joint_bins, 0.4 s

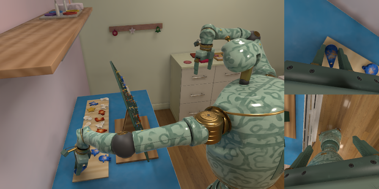R joints 141 39 -97 108 -94 120 -148, 399 -153 400, 1 2 -100, -4 -100 -2, 110. L joints 96 66 -111 64 99 -72 -78, 518 636 58, 11 33 -94, 97 -23 3, 34. Torso joints 279. Base. Camera -238 787 862, 69 -53 -49, -63 -78 -4

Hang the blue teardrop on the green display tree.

129 128 128 128 128 128 128 255 166 143 118 181 117 94 230 1 127 128 128 128
